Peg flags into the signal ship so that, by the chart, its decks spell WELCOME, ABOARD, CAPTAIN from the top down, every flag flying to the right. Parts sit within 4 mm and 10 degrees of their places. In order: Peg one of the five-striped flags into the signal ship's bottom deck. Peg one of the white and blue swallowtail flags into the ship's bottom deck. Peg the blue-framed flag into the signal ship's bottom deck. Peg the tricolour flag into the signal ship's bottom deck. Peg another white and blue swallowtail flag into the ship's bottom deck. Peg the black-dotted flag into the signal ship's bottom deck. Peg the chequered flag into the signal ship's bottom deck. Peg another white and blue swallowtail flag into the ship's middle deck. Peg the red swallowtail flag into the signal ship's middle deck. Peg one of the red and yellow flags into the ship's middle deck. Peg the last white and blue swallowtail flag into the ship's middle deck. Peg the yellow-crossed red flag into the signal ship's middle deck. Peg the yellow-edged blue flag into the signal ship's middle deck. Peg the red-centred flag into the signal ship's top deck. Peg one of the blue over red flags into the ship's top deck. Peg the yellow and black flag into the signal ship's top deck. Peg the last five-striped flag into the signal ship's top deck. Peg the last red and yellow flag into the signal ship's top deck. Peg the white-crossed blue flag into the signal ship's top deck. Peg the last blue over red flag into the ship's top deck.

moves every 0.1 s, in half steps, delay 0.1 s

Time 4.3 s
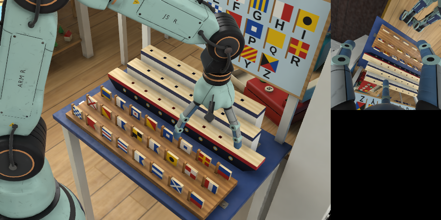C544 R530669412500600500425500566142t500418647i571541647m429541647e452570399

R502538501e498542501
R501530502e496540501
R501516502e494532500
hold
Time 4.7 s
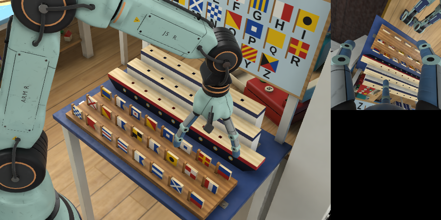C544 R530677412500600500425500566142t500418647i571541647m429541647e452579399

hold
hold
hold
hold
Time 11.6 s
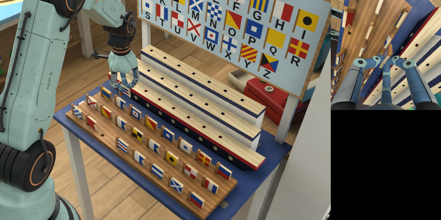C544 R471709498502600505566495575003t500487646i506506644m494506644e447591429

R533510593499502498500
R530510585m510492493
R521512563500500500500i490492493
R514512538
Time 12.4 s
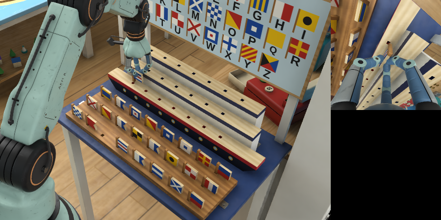C544 R479713521502600504567496574004t500487646i506506644m494506644e453607448

R500504500
hold
hold
hold
R500500500499500502500
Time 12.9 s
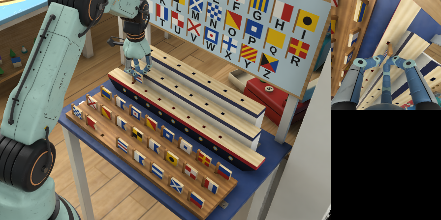C544 R479714521502600504567495574004t500487646i506506644m494506644e453607448

R499500498495502506500
R500500500495502506500
R500500500495500506500
hold
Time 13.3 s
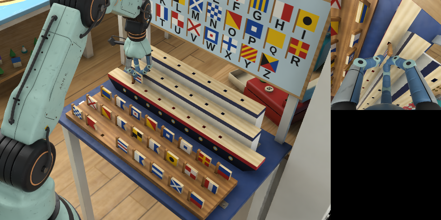C544 R479714521499600502568500574004t500487646i506506644m494506644e454608449

hold
hold
R500504500
R499508498
R501510498
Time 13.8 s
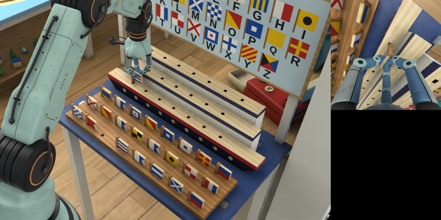C544 R479714521498600501567501574004t500487646i506506644m494506644e455609449

R502510499
R501512502
R501512502
R502512501
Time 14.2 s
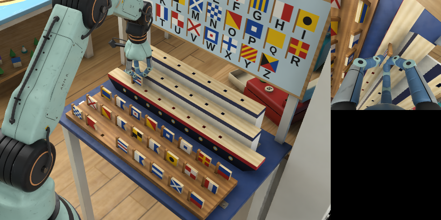C544 R479716521498600501567501574004t500487646i506506644m494506644e455610450

R502512501
R501510502
R500510500
R500512500
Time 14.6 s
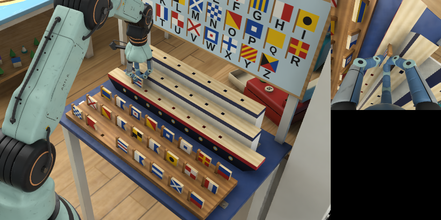C544 R479719521498600501567501574004t500487646i506506644m494506644e455611451

R500500500
hold
hold
hold
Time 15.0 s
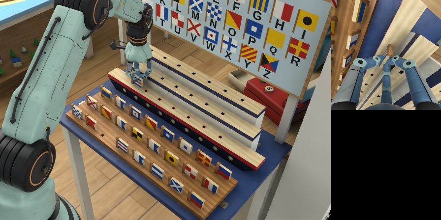C544 R479719521498600501567501574003t500487646i506506644m494506644e455611451

hold
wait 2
R499500502497502497500
R495498506491504490500
R492498507490504488500
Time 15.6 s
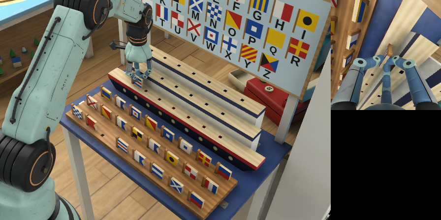C544 R479719521499600500568501573004t500487646i506506644m494506644e455612451

R493504504
R498508501
hold
hold
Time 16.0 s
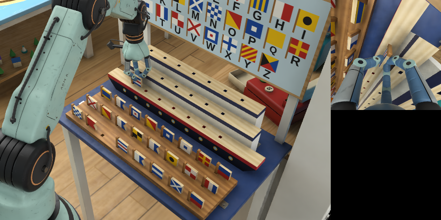C544 R479718521504600496569501572003t500487646i506506644m494506644e453613453

R498510501t500511494i491493494m509492494
Rt500505498i496497498m504497498
R496506501t500499500i501500500m500501500
R496500501t500498500i502501500m498501500
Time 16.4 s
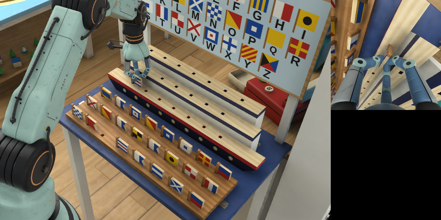C544 R478719521504600496569501572005t500486646i506506644m494506644e453613453

R498484501t500496500i504502500m497502500
R500470500t500489500i513507501m489505501
R500468500t500489500i515507502m487505502
R496472493t500494500i511505502
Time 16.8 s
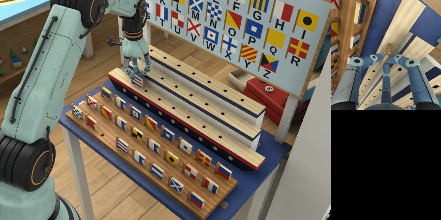C544 R478715521504600496569501572021t500478647i513510645m487510645e453611452

R477488459507498502500i505502501m494502501
R457504421516494504500i502500501
R447510403518494505500
R449512409516494505500
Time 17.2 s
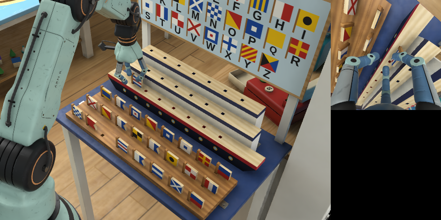C544 R472713510502600503567496574034t500474647i522513646m479512646e450602443

R470526442509496503500
R490538480
R500538500
R501530502
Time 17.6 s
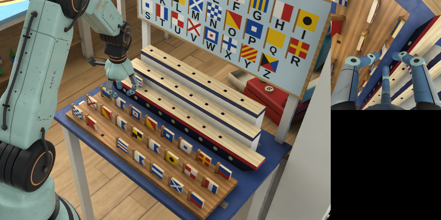C544 R466719500501600510566492575035t500474647i522513647m478513646e448595435

R500518500
R500510500
hold
R500502500
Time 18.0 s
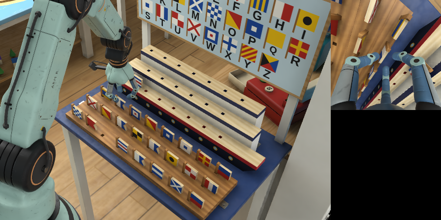C544 R466723500500600509566493575035t500474647i522513647m478513646e449597438

hold
hold
R500512500t500506500i495497500m505497500
R500524500502500499500t500512500i490494500m510494500
R501526502t500512500i489494500m510494500
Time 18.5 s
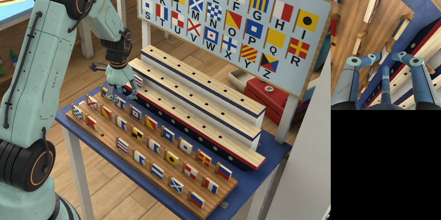C544 R466725500500600510566493575029t500478647i520511647m481511647e449598439

R502520501t500503498i495497498m504498498
R502514499t500510495i487493493m512493493
R500508500t500516491i481489487m519489487
R500504500t500520490i478486484m522486485
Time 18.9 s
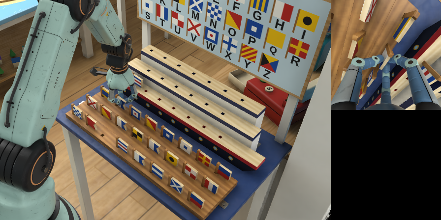C544 R466729500501599510566492575007t500487645i508507644m492507644e450600441

Rt500519490i482487486
Rm517487487
R501500502
R501490502m517487486
R502476499
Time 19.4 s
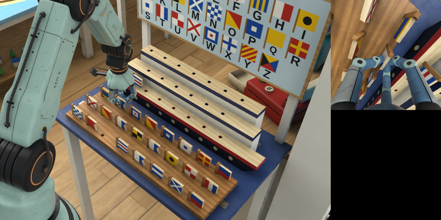C544 R466729500501600510566492575003t500488645i506506643m494506643e451600441

R502456499
R502440501
R512434505
R526430509498502499500
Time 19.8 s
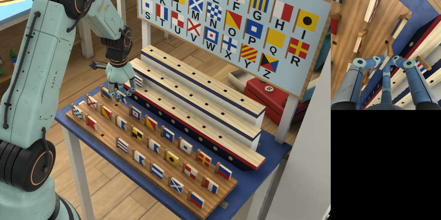C544 R467718501501599510566492575003t500487645i505506643m494506643e448594435

R552432520496502499500
R573438528494502500500t500519489
R583452533494502500500
R581468532494502500500
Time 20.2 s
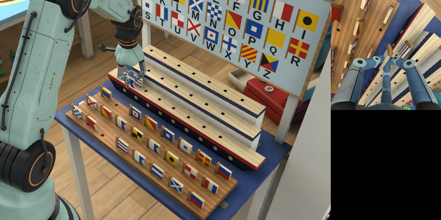C544 R477705504501600508567493574003t500487645i505506643m495506643e450594433

R560496524496502499500
R536524514
R516540505499500498500
R504548501
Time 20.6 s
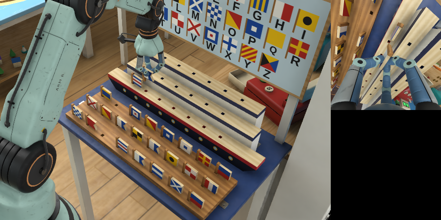C544 R491705509501600504567496574003t500487645i505506643m495506643e457601439

R500542500
R500532500
R500518500
R500510500
